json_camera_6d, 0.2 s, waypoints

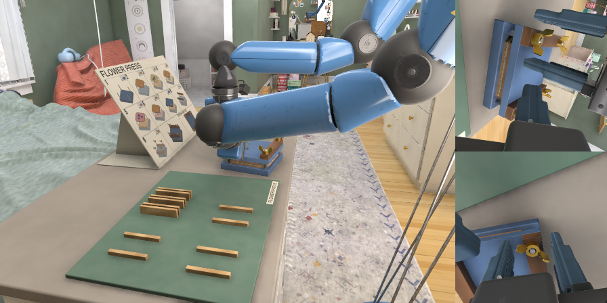R -3 -20 873, 2 93 36, -91 -13 40, 46. L 39 -17 815, 28 14 95, 13 -99 11, 0. Base. Camera 362, -2 -93 -36
{"right": {"position": [-0.003, -0.020, 0.873], "rotation": [-0.421, 0.333, -0.844, -0.907, -0.132, 0.400], "gripper": 0.046}, "left": {"position": [0.039, -0.017, 0.815], "rotation": [-0.952, -0.094, 0.292, 0.131, -0.985, 0.108], "gripper": 0.000}, "base": [0.000, 0.000, 0.000]}

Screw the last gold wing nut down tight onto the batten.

{"right": {"position": [-0.003, -0.020, 0.872], "rotation": [-0.424, 0.333, -0.842, -0.905, -0.134, 0.403], "gripper": 0.011}, "left": {"position": [0.039, -0.017, 0.815], "rotation": [-0.952, -0.095, 0.292, 0.131, -0.985, 0.108], "gripper": 0.000}, "base": [0.000, 0.000, 0.000]}
